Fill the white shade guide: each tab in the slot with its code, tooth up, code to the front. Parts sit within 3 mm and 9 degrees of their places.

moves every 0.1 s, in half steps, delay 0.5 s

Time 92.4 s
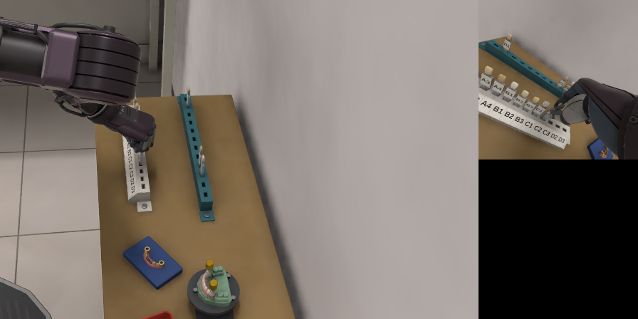C544 R475708466509599506600491504000t512534605i514546606m506538553r492535547l482534543e468623414

R497510501
R497510501
R497506501
hold
hold
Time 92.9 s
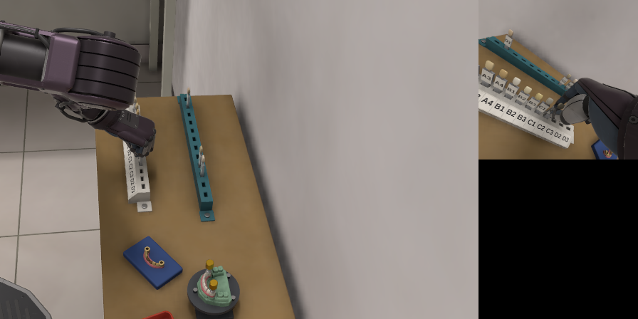C544 R475711466508599507600491504000t512534605i514546606m506538553r492535547l482534543e467626414

R499502502
Rt501505499i500495499
Rt500499500i500501500
Rt500498500i500502500
Rt500496500i500504500
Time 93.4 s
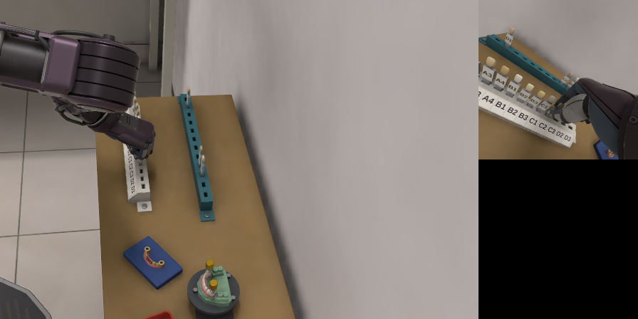C544 R475712466509599507599491505000t513534605i514546606m506538553r491536547l482535543e467627415

Rt500491499i499508499m500499502r500499502l500499502
Ri499506499m500498504r500499503
Rt500495499i499502499m500499506r501497504l501498505
Rt500499500i500499500m500500504r500499505l500499502
R497486501m500500502
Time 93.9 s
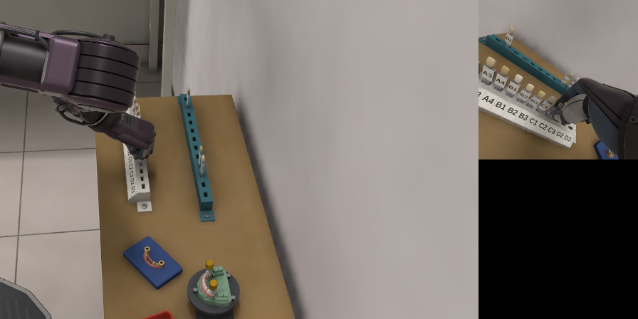C544 R475713466509599507600491505000t513532605i514548606m506538553r491536547l482535543e467627415

R497466501t500501500m500500502l500500501
R510446503500498500500r500500502
R529434506498496499500
R560442507496494498500m499500502r500500502l500500501
R588464508495492497500l500500501
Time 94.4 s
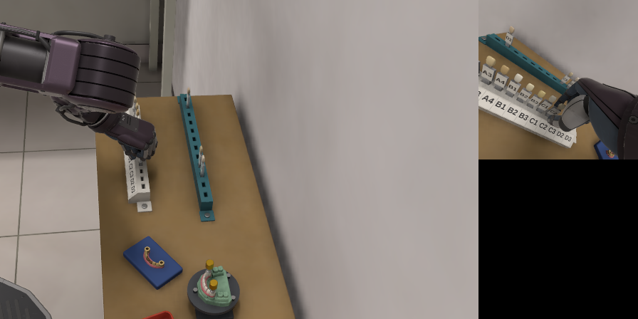C544 R475713466508599507600491505007t512525604i513553605m506536558r492533552l482533547e467627415

R604492509495492497500m500500502l500500501
R603512511495492497500l501500501
R581532509495494497500
R545550505496496498500e497568494
R514556503l500500501e495572493
